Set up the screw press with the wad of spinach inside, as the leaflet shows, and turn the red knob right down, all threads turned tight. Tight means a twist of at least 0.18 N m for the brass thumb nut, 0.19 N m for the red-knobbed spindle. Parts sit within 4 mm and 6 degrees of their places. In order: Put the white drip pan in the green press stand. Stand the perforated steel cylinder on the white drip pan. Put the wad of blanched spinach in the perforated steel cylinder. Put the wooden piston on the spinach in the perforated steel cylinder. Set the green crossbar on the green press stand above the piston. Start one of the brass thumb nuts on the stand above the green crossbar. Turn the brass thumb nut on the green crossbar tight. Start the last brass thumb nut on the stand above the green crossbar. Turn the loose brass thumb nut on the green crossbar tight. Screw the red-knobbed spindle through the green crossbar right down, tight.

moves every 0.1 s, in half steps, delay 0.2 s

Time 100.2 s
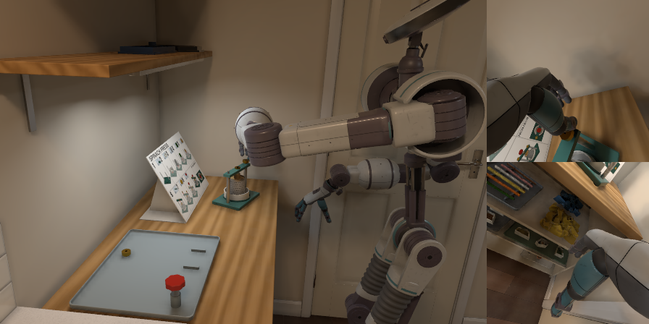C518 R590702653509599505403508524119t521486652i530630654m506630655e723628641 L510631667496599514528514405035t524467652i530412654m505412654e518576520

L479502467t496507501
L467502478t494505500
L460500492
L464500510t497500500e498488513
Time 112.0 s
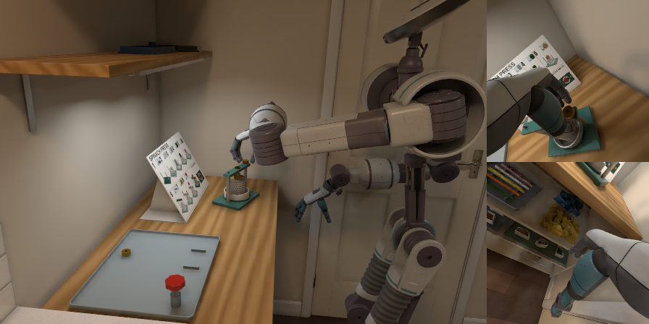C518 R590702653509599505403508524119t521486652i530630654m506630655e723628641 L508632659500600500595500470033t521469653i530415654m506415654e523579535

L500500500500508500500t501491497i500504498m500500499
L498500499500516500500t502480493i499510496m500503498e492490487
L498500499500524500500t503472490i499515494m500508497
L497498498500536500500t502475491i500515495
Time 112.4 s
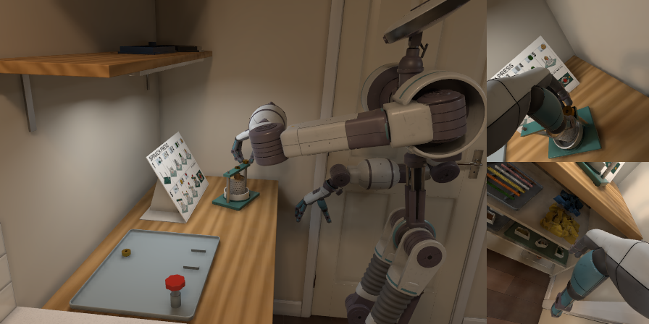C518 R590702653509599505403508524119t521486652i530630654m506630655e723628641 L508633659500600500594500466023t522463652i530421654m506419653e522578533

L497498498500546500500t501474491i500516495m501506498
L496498499500550500500
L496498499500550500500e487486462
L496498499501550498500t499474491
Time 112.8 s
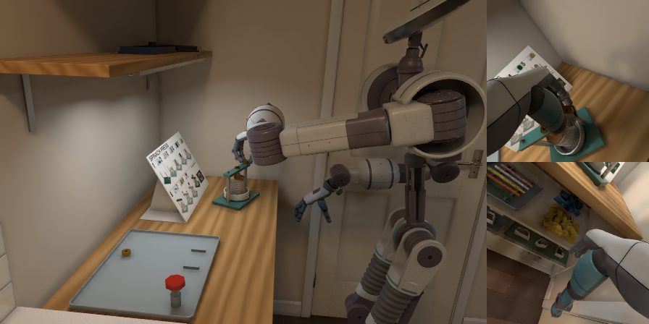C518 R590702653509599505403508524119t521486652i530630654m506630655e723628641 L508633659500600499581500442019t524461652i530422653m506422653e520577527

L497498501501552498500
L496498499501552498500
L494498501503548499500
L494498501503530499500t494475491e496490488
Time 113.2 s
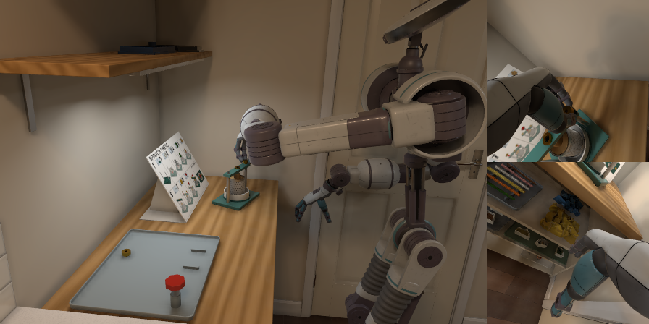C518 R590702653509599505403508524119t521486652i530630654m506630655e723628641 L508633658500600499555499417018t527461652i530423653m506422653e518575521

hold
L496498502500504500500
hold
Lt491475491
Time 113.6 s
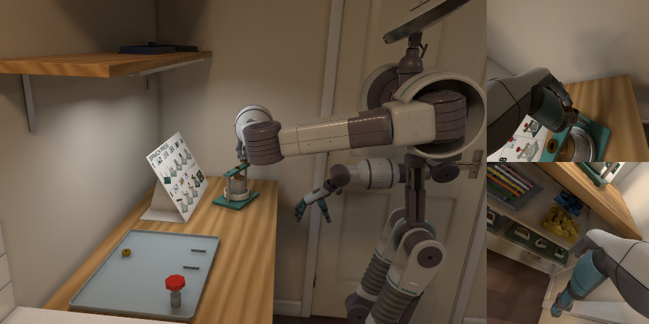C518 R590702653509599505403508524119t521486652i530630654m506630655e723628641 L508633658500600500540500408017t528460652i530423653m506422653e518574519

L496498502500504500500
L496498502500522500500
L494498501500542500500
L491498499500552500500t492476490i500511496m500508497
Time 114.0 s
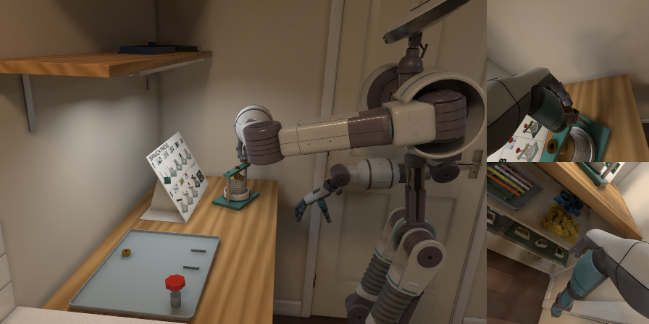C518 R590702653509599505403508524119t521486652i530630654m506630655e723628641 L509632659500600500537500407017t527460652i530424653m506421653e518573519

L488498499500550500500
L487498501500532500500
Lt490478492i499507498m501508497
hold
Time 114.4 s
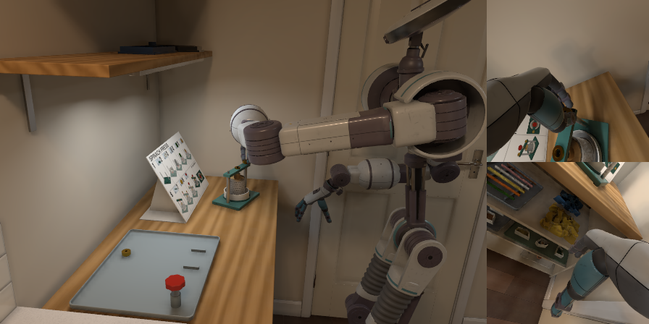C518 R590702653509599505403508524119t521486652i530630654m506630655e723628641 L509633658500600500504500400013t527458651i530428652m505421653e518574520

hold
Lt495485495i500506498m501507498
L493500500500500500500t497495498i500502499m500503499
Lt500501500i500500499m500500499
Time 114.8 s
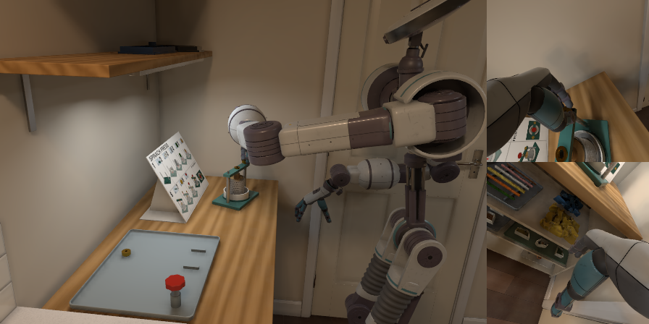C518 R590702653509599505403508524119t521486652i530630654m506630655e723628641 L508632659500600500502500400013t527457652i530427652m505421653e518574520

L496496499i500499500
L496482499t499501500m500499500
L495468497500498500500i500499500m500499500
L492452490500492500500t499503499i500498500m500497500e492466487
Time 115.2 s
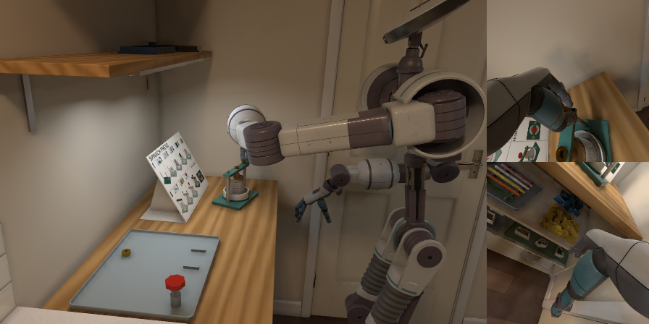C518 R590702653509599505403508524119t521486652i530630654m506630655e723628641 L508632659500600500502500400016t528459652i530426652m505419653e518574520

L486450478500484500500t497510500i500491501m500493500
L465466452500480500500t496511501i500489502m501493501
L446496426501480498500t496509501
L430510403501478498500t497505501i499495501m501499501e492500411
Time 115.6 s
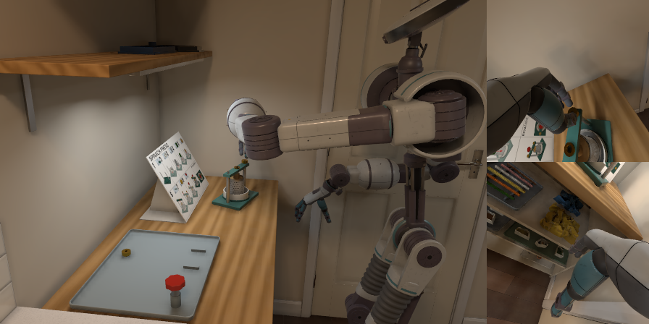C518 R590702653509599505403508524119t521486652i530630654m506630655e723628641 L505622655499600500510500401028t526465652i530420653m505414653e516567514

L425510397500476500500e495496407
L423508396500474500500e499496408
L425510397500474500500i500499500e503502413
L426506398500474500500t499500500e506498415
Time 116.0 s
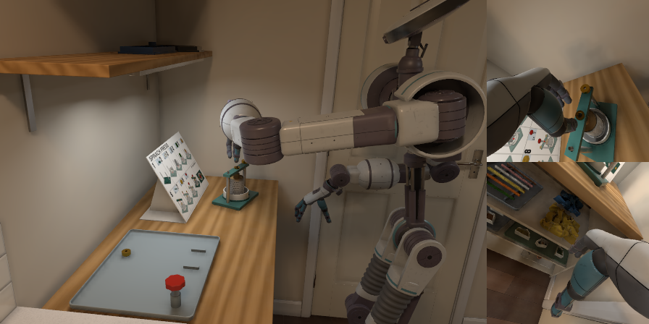C518 R590702653509599505403508524119t521486652i530630654m506630655e723628641 L491624635500600500527500404039t522472653i530413654m506412654e515568495

L425508397498476499500e509498422
L426512395498476499500e511500426
L423510396499474502500e515500428
L425510397499474502500e516498433
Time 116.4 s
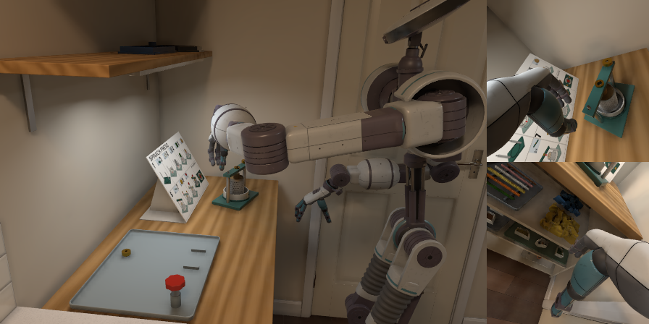C518 R590702653509599505403508524119t521486652i530630654m506630655e723628641 L475626613501600500544500410040t521472653i530412654m506412654e517568477

L425510397500476500500e516498436
L425512397500476500500e517500442
L425510397500474500500e517500446
L425508397499474502500e516498451
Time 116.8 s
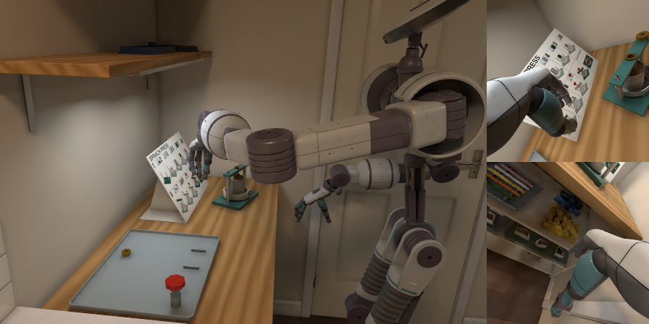C518 R590702653509599505403508524119t521486652i530630654m506630655e723628641 L459628591500600501560500420040t521472653i530412654m506412654e520568463

L425510397499476502500e516498455
L425510397500476500500e516498462
L425508397500474500500e515498467
L425510397499474502500e513500470
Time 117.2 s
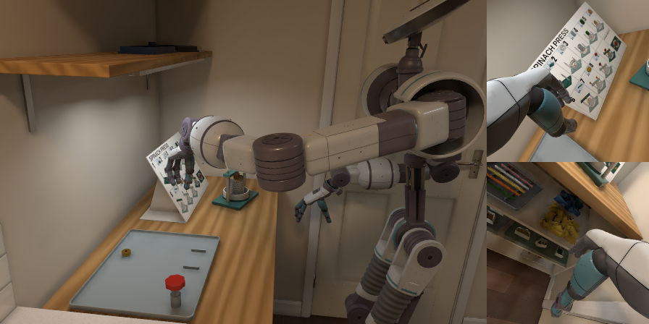C518 R590702653509599505403508524119t521486652i530630654m506630655e723628641 L443631569500600500574500432040t521472653i530412654m506412654e524568454

L425512397499474502500e509500475
L425508397500474500500e508500481
L423506396499474502500e507498486
L426516398499474502500e504502493
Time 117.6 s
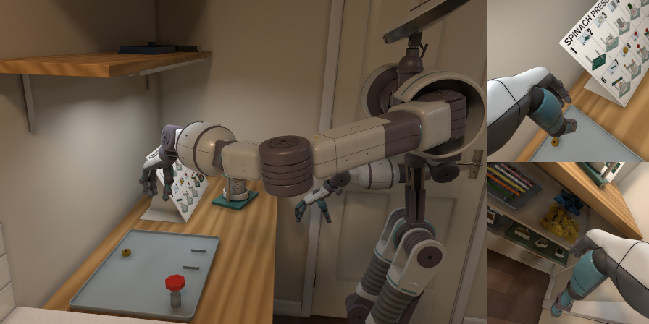C518 R590702653509599505403508524119t521486652i530630654m506630655e723628641 L427633547500600500585500448040t521472653i530412654m506412654e526568448

L431532406499472502500e500510500
L448560429499468502500e499522509
L470590458499468502500e499538519
L488596485499472502500e499542523
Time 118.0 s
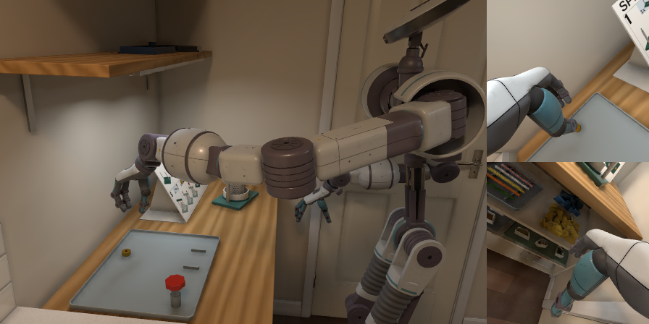C518 R590702653509599505403508524119t521486652i530630654m506630655e723628641 L411637526500600501594500466040t521472653i530412654m506412654e527570448

L496582499499478502500e499536523
L502566504499486502500
L502548504499492502500
L500528500
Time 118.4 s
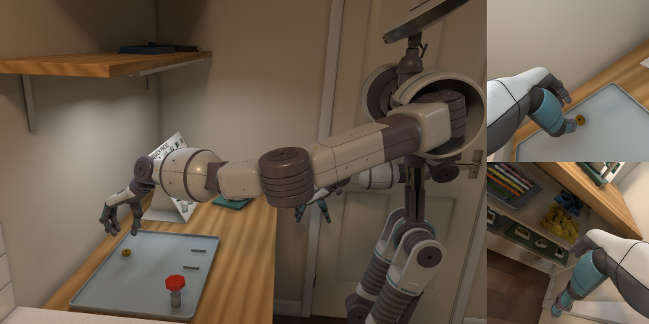C518 R590702653510599505403508524119t521486652i530630654m506630655e723628641 L409656523501600501599500484040t521472653i530412654m506412654e527577453

hold
hold
hold
L502510501
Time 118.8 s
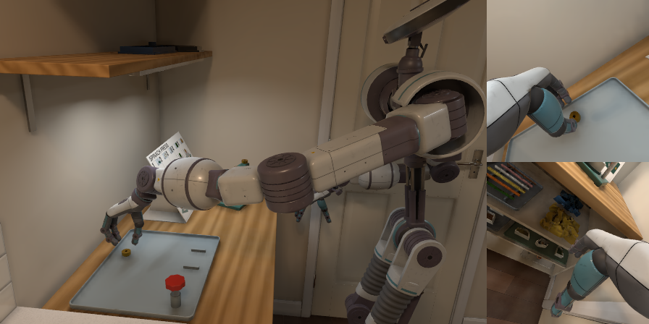C518 R590702653509599505403508524119t521486652i530630654m506630655e723628641 L409660523500600500599500487040t521472653i530412654m506412654e527579454

L502520501
L502534501
L499538502
L499536502
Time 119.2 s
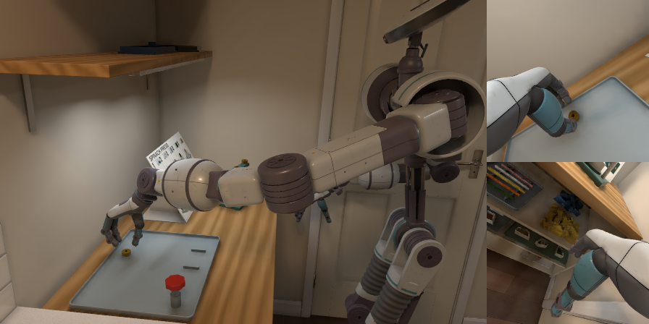C518 R590702653509599505403508524119t521486652i530630654m506630655e723628641 L409663523500600500599500487040t521472653i530412654m506412654e527581455

L500528500
L500516500
L501506498
hold
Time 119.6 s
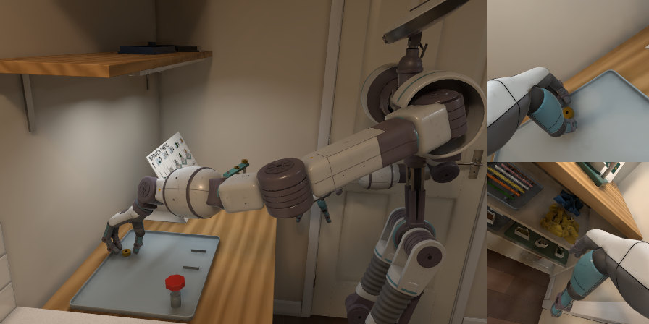C518 R590702653509599505403508524119t521486652i530630654m506630655e723628641 L409670523500600500599500486040t521472653i530412654m506412654e527585457

hold
hold
hold
L498500499
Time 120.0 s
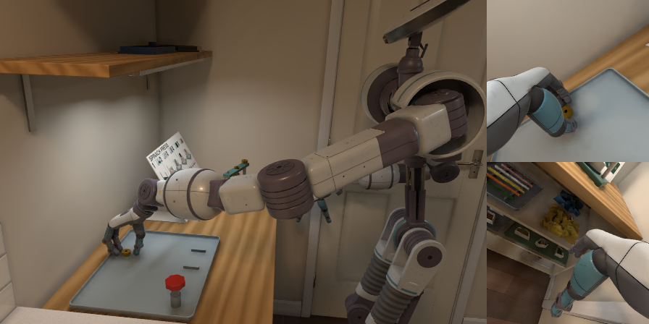C518 R590702653509599505403508524119t521486652i530630654m506630655e723628641 L409671523500600500599500486040t521472653i530412654m506412654e527585457

L496500499
hold
hold
hold
Lt500497500i500503500m500503500
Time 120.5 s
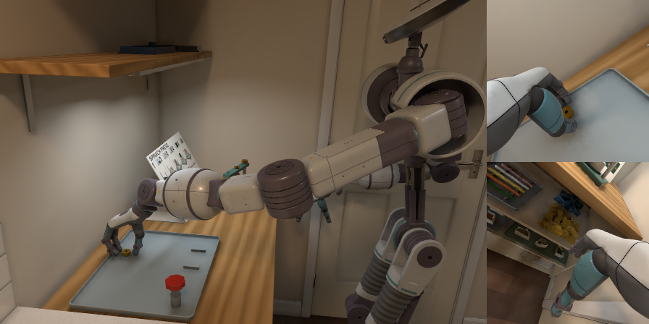C518 R590702653509599505403508524119t521486652i530630654m506630655e723628641 L409671523500600500599500487040t521472653i530412654m506412654e527585457

Lt500493500i500506500m500507500
Lt500490500i500509500m500510500
Lt500489500i500510500m500507500
Lt500501500i500505500m500505500
L500500500t500500499i501500500m500501500
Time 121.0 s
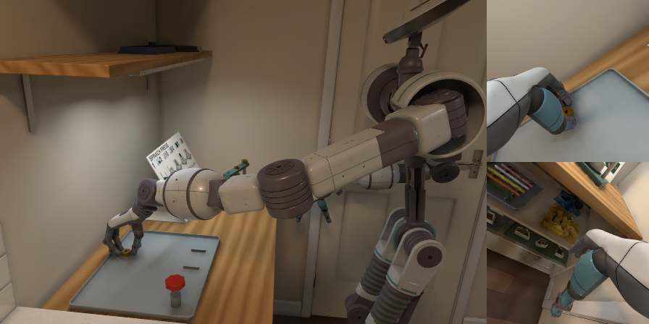C518 R590702653509599505403508524119t521486652i530630654m506630655e723628641 L409670523500600500599500487023t521464654i530421655m506421655e527585457

Lt501487496i500507498m500505498
Lt503473492i499515495m500507497
Lt504466488i499520492m500511495
L500496500t503469489
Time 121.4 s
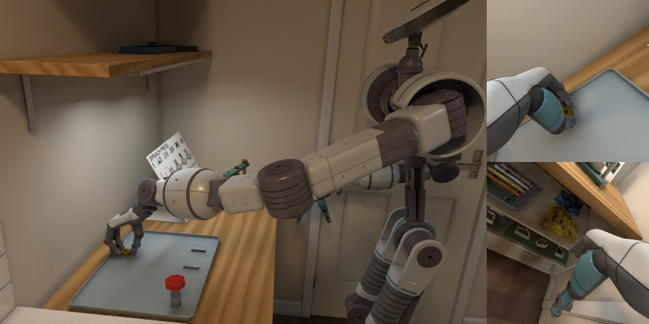C518 R590702653509599505403508524119t521486652i530630654m506630655e723628641 L409671523500600500599500486019t522462652i530424654m506422655e527585457

L500484500t501477492i500513495
L502468501t499484495i500505499m502514495e497478491
L508454510m502515494e496472485
L522448524t498483494
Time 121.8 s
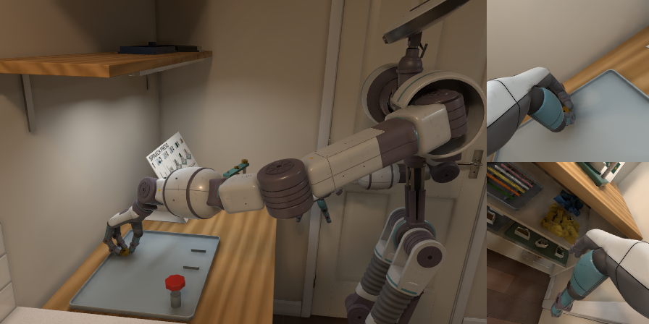C518 R590702653509599505403508524119t521486652i530630654m506630655e723628641 L409667523500600500599500487012t524457652i530430652m505420655e527583456

L543456551t498481493i499506497
L556458574t499478492i499508497m502518493
L568464589e496488502
L575464593499498497500t499479493e492486509
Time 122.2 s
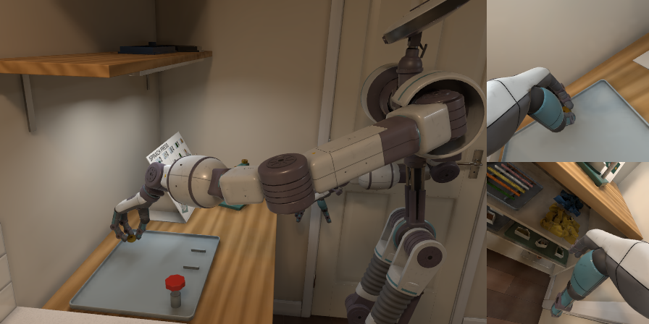C518 R590702653509599505403508524119t521486652i530630654m506630655e723628641 L417657533499600500599501487012t523457652i530431652m505420655e527579453

L577460597e490488515
L577462597t498480493i500505498m501516493e490492522
L577462597t498481494i500504499m501514495e487494530
L577460597500500500500t498483494i499503499e484492535
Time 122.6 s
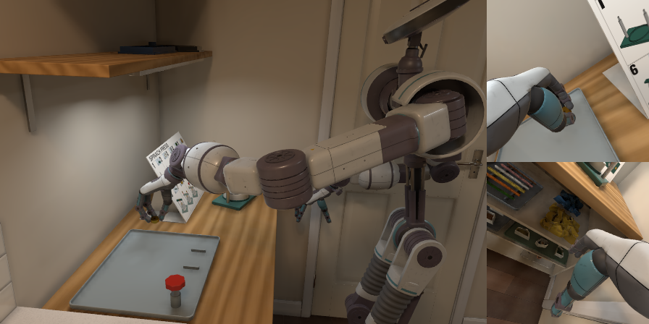C518 R590702653509599505403508524119t521486652i530630654m506630655e723628641 L433650553500600500599500488012t523458652i530431652m505420656e525577455

L577464597i499502499m501514494e482494541
L575464596t497485495i499502499m501514494e482494548
L575460596499498497500t497487496i500502500e481492554
L577460597m502515494e481492562
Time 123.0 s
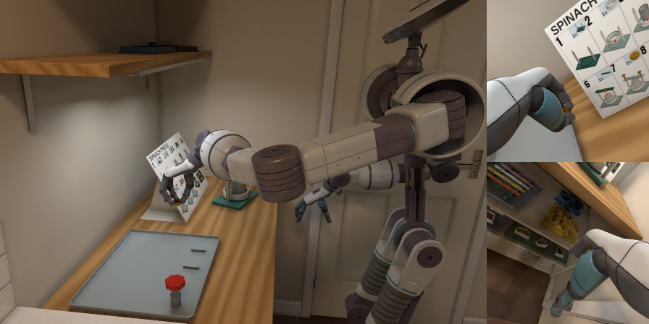C518 R590702653509599505403508524119t521486652i530630654m506630655e723628641 L449642573499600500599501488013t522458652i530430652m505419656e522576463

L577464597e480492566
L575460596500500500500t497487496i500501500m501513495e482490570
L575462596t497488496i500499500e483492575
L575462596t497489496e486490582
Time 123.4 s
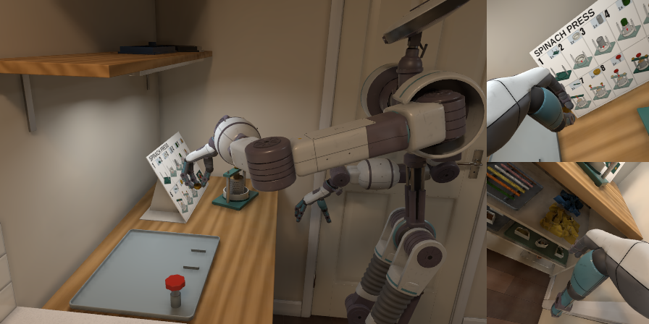C518 R590702653509599505403508524119t521486652i530630654m506630655e723628641 L465633593500600500599500489013t522459653i530431653m505419656e518574477

L575464593t497490497i500499500e488490583
L569466587m502513494e492490581
L561472574t497488496m502516493e494492573
L548476561500498500500t498487496i499500500e498492564
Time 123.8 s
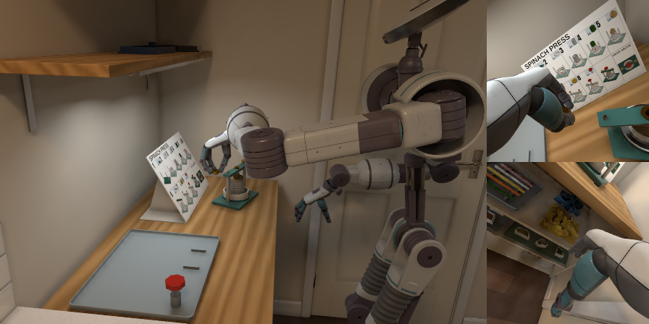C518 R590702653510599505403508524119t521486652i530630654m506630655e723628641 L481626613500600500599500489014t521459653i530430653m505420656e516572493

L533492541t498485495
L519504525i500501500
L508508510m501516493
hold
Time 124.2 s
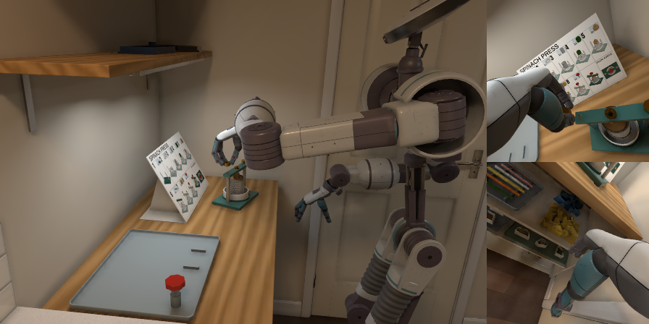C518 R590702653509599505403508524119t521486652i530630654m506630655e723628641 L488623623500600500600500490014t521459653i530430653m505420656e516572503

hold
L501500498m501515494
hold
Lt497486496
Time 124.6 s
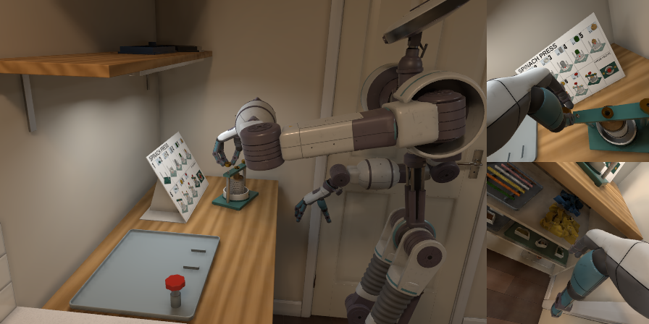C518 R590702653509599505403508524119t521486652i530630654m506630655e723628641 L489624623500600500599500490014t521459653i530430653m505420656e516572504

L501506506
L503518514496500502500
L504526519t497487496i500499500m501513494
L502526518498500503500
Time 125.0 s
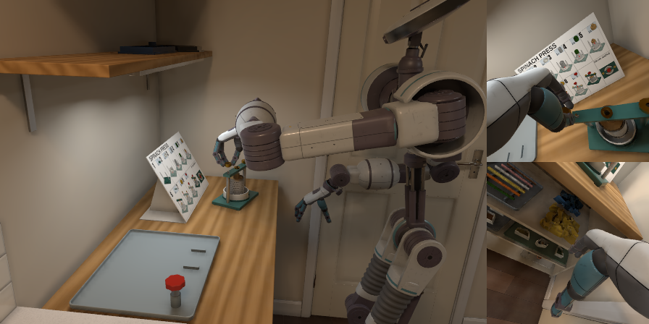C518 R590702653509599505403508524119t521486652i530630654m506630654e723628641 L489625624499600499599501490014t521459653i530430653m505420656e516573505

L501520513t497488496
L502516504499500502500m502515494
L500512500t497486495m502516493
L498510499t497485495i499501500
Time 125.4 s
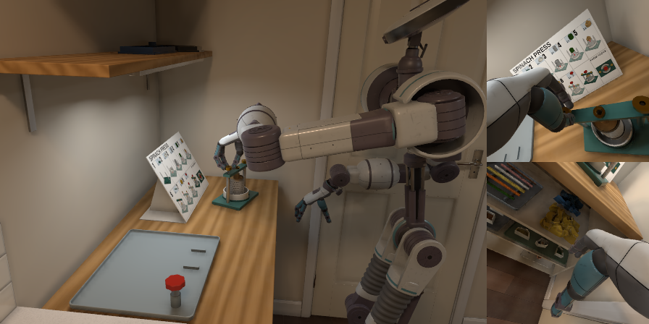C518 R590702653509599505403508524119t521486652i530630654m506630655e723628641 L489630627498600498599502490014t521460653i530430653m505420655e517575509

L500508500t498484495e498498499
L500508500t498483495i500502500m501517493
L501506498500506500500i500502499m501516493
L501506498500516500500m501515494
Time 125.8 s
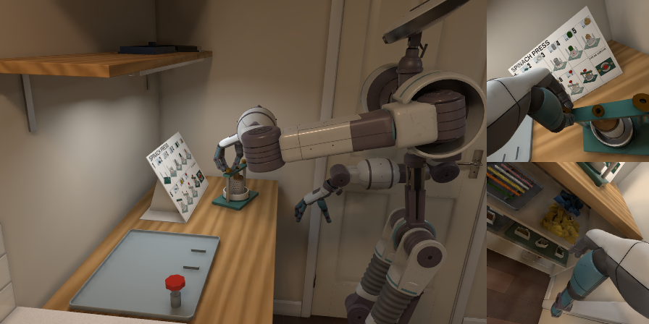C518 R590702653509599505403508524119t521486652i530630654m506630655e723628641 L489632627498600498599502490014t521460653i530430653m506420655e517575509

L504506498500534500500
L505506496500556500500e495488443
L505506496500572500500
L506506494501580498500i500501500m501517493
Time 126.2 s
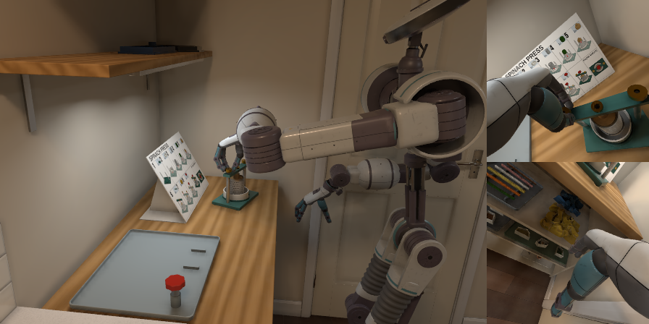C518 R590702653509599505403508524119t521486652i530630654m506630655e723628641 L490632626497600498594503467014t521459653i530430653m506420655e516574502

L504506493501582498500e500480432
L504506493501582498500m501516494
L502506494501564498500
L499506497501532498500
